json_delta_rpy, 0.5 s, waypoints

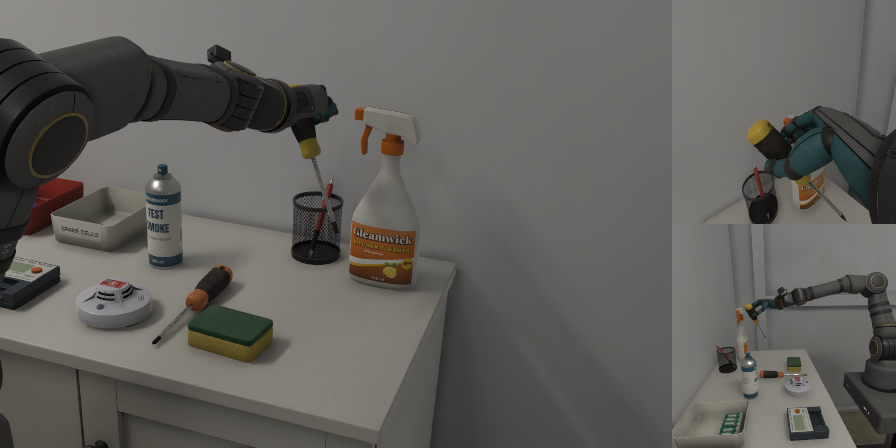R 601 -138 263, 76 37 -54, 56 -80 24, 28, tips 12 18 104, 18 58 105, 4 58 106. Camera -359 -497 517, 89 28 -37, 32 -95 5

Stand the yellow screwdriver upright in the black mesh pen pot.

{"arm": {"position": {"x": 89.1, "y": 104.6, "z": 15.9}, "rotation": {"roll": 1.1, "pitch": -25.0, "yaw": 21.9}, "grip": 0.16, "thumb": {"thumb_x": 0.7, "thumb_y": 12.7, "thumb_z": -2.9}, "index": {"index_x": -0.3, "index_y": -7.2, "index_z": -1.6}, "middle": {"middle_x": 0.2, "middle_y": -5.7, "middle_z": -2.5}}}
